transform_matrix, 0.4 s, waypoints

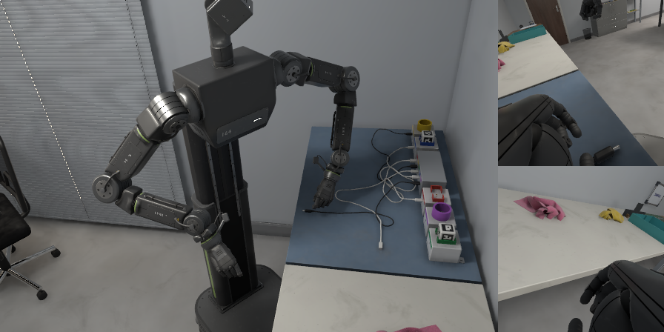R 315 -196 106, 6 34 -94, 98 -17 0, 10, tips 14 23 91, 14 56 92, 5 37 62, -8 34 55, -18 33 50. L 182 238 39, -33 -30 -90, -68 74 0, 11, tips 14 -22 91, 14 -56 92, 5 -36 62, -8 -34 55, -18 -33 50. Base. Camera 1139 -626 1152, -69 43 -58, 58 81 -9
right matrix: 0.164 0.985 0.059 0.315 0.925 -0.174 0.339 -0.196 0.344 -0.001 -0.939 0.106; gripper: 0.010; thumb: 0.014 0.023 0.091; index: 0.014 0.056 0.092; middle: 0.005 0.037 0.062; ring: -0.008 0.034 0.055; little: -0.018 0.033 0.050
left matrix: -0.660 -0.677 -0.325 0.182 -0.607 0.736 -0.301 0.238 0.443 -0.001 -0.897 0.039; gripper: 0.011; thumb: 0.014 -0.022 0.091; index: 0.014 -0.056 0.092; middle: 0.005 -0.036 0.062; ring: -0.008 -0.034 0.055; little: -0.018 -0.033 0.050
base: 0.000 0.000 0.000

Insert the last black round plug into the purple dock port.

right matrix: 0.163 0.985 0.060 0.315 0.925 -0.174 0.339 -0.196 0.344 0.000 -0.939 0.106; little: -0.018 0.033 0.049
left matrix: -0.637 -0.706 -0.311 0.168 -0.634 0.708 -0.311 0.226 0.439 -0.001 -0.898 -0.004; gripper: 0.012; thumb: 0.014 -0.023 0.091; index: 0.014 -0.057 0.091; middle: 0.005 -0.037 0.063; ring: -0.009 -0.034 0.055; little: -0.017 -0.033 0.050
